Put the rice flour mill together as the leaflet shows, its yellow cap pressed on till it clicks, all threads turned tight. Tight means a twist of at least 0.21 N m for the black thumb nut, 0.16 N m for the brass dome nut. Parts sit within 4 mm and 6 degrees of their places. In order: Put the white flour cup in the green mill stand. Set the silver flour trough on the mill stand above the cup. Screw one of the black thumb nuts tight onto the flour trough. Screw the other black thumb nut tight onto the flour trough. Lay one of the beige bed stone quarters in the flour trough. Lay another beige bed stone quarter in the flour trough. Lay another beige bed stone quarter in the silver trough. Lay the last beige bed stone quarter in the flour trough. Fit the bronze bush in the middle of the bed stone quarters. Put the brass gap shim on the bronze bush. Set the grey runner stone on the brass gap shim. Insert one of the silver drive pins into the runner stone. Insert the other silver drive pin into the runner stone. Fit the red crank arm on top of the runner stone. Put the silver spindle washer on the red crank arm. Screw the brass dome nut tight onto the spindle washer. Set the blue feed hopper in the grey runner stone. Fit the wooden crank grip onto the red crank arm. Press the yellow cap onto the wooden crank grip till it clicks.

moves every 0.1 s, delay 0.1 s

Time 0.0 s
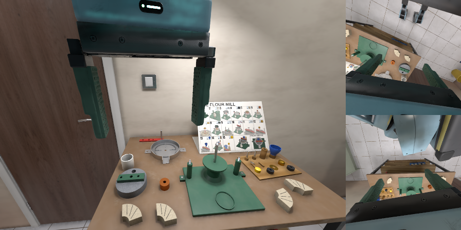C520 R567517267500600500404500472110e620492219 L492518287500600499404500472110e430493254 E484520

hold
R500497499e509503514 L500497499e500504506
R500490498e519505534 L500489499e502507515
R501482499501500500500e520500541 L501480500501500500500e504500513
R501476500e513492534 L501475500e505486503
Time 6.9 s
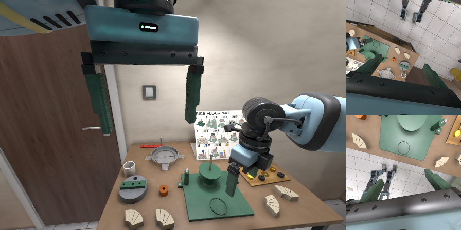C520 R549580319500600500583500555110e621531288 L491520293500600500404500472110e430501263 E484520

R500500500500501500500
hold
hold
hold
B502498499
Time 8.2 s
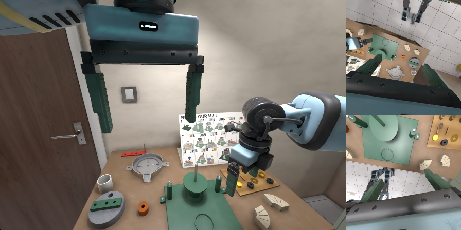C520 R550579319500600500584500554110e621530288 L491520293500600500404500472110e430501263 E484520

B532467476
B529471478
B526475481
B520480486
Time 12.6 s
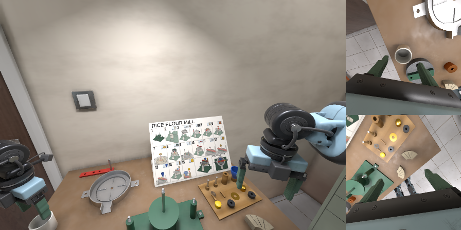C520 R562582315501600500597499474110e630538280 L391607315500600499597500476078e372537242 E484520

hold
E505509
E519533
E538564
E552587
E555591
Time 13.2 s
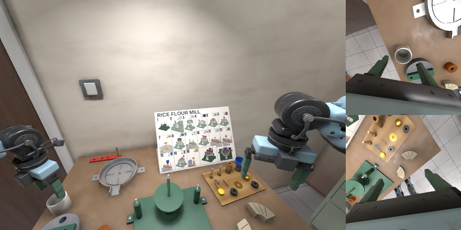C527 R568579311501600500595499468110e633535271 L397604323500600499595500469078e374534251 E488527

E544573
hold
hold
hold
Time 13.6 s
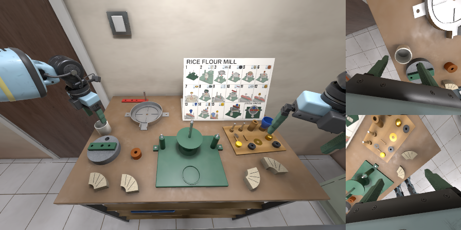C546 R583572298501600500586499450110e640528246 L417597344500600499587500451078e381527278 E499546

hold
hold
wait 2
L500508501500500499500
L501517501
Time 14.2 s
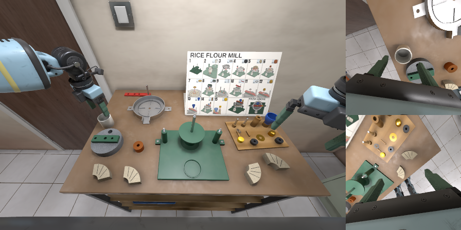C547 R584572298501600500586499449110e640528245 L419597345500600499587500450078e381527280 E500547

R500500500 L500524501
L500526501
L500524500
L501519499
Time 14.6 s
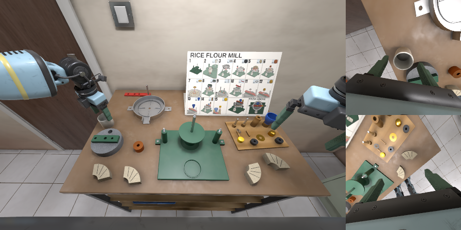C547 R584572298501600500586499448110e640528245 L419606345500600499587499450078e382531281 E500547

L500512500
L500507500
L500503500
hold
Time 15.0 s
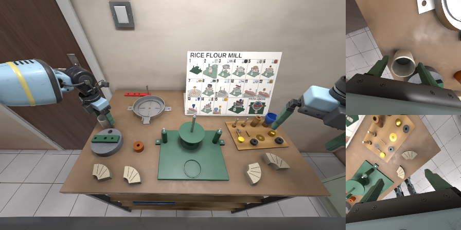C547 R584572298501600500586499449110e640528245 L419612345501600499587499450078e382534282 E500547

hold
L500500500500500500474
hold
hold
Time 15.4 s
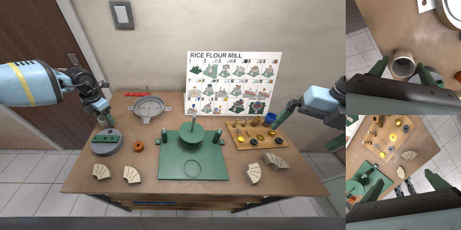C547 R584572298501600500586499448110e640528245 L419612345500600499587499450070e382534282 E500547

hold
hold
L500500500500500500496
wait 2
L500490500
L501480499
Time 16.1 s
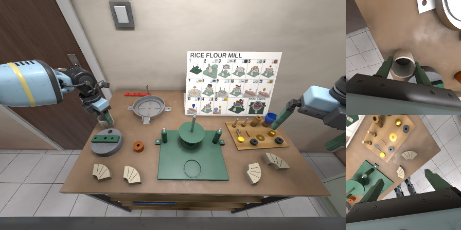C547 R584572298501600500586499449110e640528245 L419612345500600499587499450055e382534282 E500547

L508473496500502500500
L518474490500506500500
L531477483500510500500e504483500
L542483476499513500500
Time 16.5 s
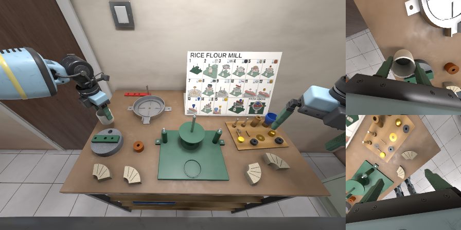C547 R584572298501600500586499449110e640528245 L425601342501600499583499445055e382529281 E500547

L549485473499515500500
L550486472500515500500
L550485472500515500500
L550485472500516500500e522486511
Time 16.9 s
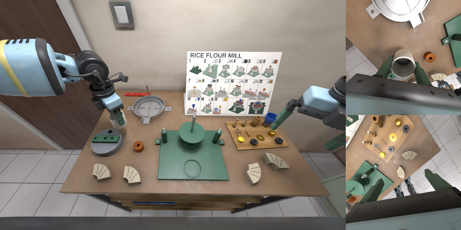C547 R584572298501600500586499449110e640528245 L446594331500600499569500428055e386524283 E500547

L551486472500516500500e526485512
L551486472500516499500e527488512
L550485472499516499500e530488512
L550485471499516500500
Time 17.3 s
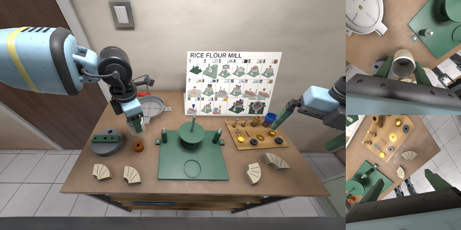C547 R584572298501600500586499449110e640528245 L468588319500600499550499413055e397518288 E500547

L551485471500515500500
L550486472500515500500
L550485472500516500500
L549486473500516500500e544489505
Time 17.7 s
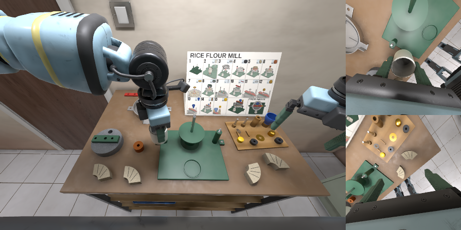C547 R584572298501600500586499449110e640528245 L490582307499600499528499404055e413513293 E500547

L548489473500518499500e544491503
L546494474500520499500
L538507480500513500500
L527524486499504500500
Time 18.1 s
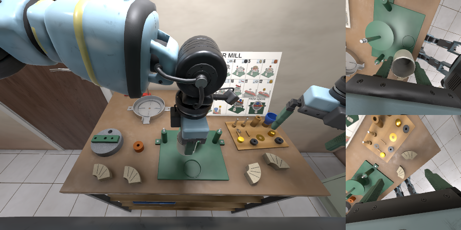C547 R584572298501600500586499449110e640528245 L510578295500600500501500400055e432510295 E500547

L515535492
L505539496
L501534499
L500526500
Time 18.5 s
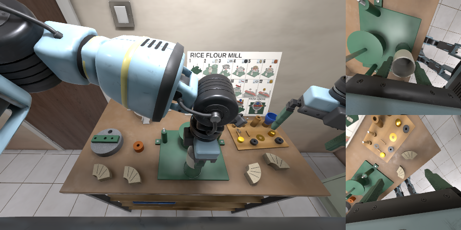C547 R584572298501600500586499449110e640528245 L516593292499600499500499400055e442516298 E500547

L500516500
L500509500
hold
L500501500
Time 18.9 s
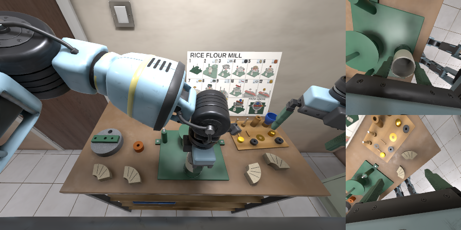C547 R584572298501600500586499449110e640528245 L516599292500600499500499400055e443521299 E500547

L500500500
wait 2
L500507500e502500500
L500515500
L501517500
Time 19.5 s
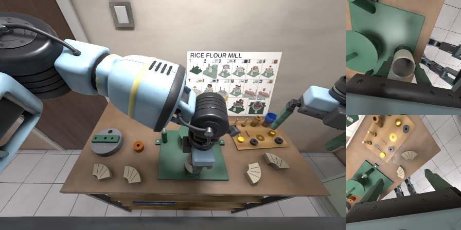C547 R584572298501600500586499448110e640528245 L516601292500600499500499400055e444521299 E500547

L501516500501500499500
L500512500
L499509499
L500506500
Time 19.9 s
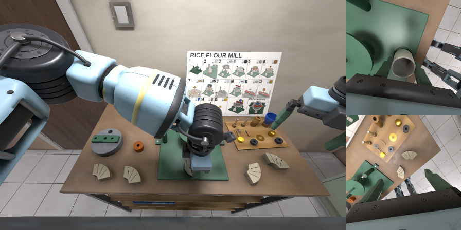C547 R584572298501600500586499449110e640528245 L516608292500600500500500400055e445525300 E500547

L501504500
L501502500
L500501500
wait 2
L500501500500500500517
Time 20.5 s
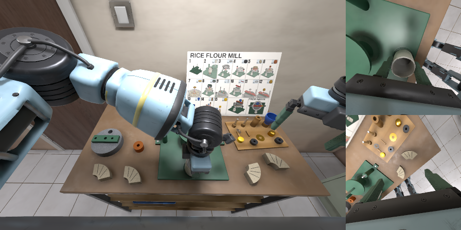C547 R584572298501600500586499449110e640528245 L516609292500600500500500400055e445526300 E500547

hold
hold
hold
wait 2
L500489500
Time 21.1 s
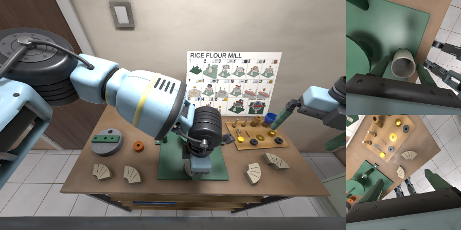C547 R584572298501600500586499449110e640528245 L516609292500600500500500400072e445526300 E500547

L499477500
L497466503
L493461507500500501497
L486464514500497501500
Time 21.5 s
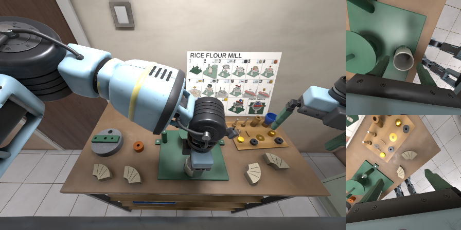C547 R584572298501600500586499449110e640528245 L516601292501600500500500400072e443521299 E500547

L480472520500491500494
L479483522500480500500e478489496
L478491524500471500493e480489495
L472497529499467500500
